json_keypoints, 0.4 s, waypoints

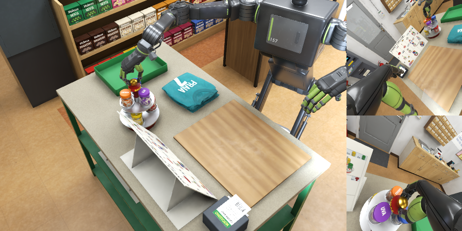R 616 -438 1064, 1 1 -100, 76 -64 0, 24, tips 14 28 124, 23 68 125, 6 67 124, -10 40 64, -21 39 58. L 465 270 1202, -1 0 -100, -77 64 1, 96, tips 15 12 123, 21 -106 124, 4 -106 125, -13 -107 122, -28 -104 102. Base. Camera 1328 368 1955, -53 -44 -73, -60 80 -6
{"right": {"points": [615.2, -439.6, 1184.4, 599.0, -424.1, 1064.5, 632.6, -452.5, 1064.4], "thumb": [13.7, 28.2, 123.6], "index": [23.4, 68.0, 124.7], "middle": [6.3, 66.6, 124.1], "ring": [-9.7, 39.9, 64.4], "little": [-21.1, 39.0, 58.1]}, "left": {"points": [466.2, 270.0, 1322.2, 421.0, 307.6, 1202.6, 510.0, 233.2, 1201.8], "thumb": [15.0, 12.0, 123.1], "index": [21.1, -105.7, 124.2], "middle": [4.0, -106.2, 125.3], "ring": [-12.5, -106.9, 121.5], "little": [-28.1, -104.4, 102.2]}, "base": [0.0, 0.0, 0.000]}

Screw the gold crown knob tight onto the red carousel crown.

{"right": {"points": [617.0, -438.3, 1185.7, 614.1, -423.6, 1065.8, 621.2, -451.8, 1065.7], "thumb": [14.5, 31.1, 123.6], "index": [23.3, 66.2, 124.8], "middle": [6.3, 66.0, 123.2], "ring": [-9.7, 39.9, 63.1], "little": [-20.1, 38.9, 56.7]}, "left": {"points": [467.2, 271.5, 1321.6, 421.4, 308.5, 1202.0, 511.3, 235.2, 1201.2]}, "base": [-0.1, 0.2, 0.000]}
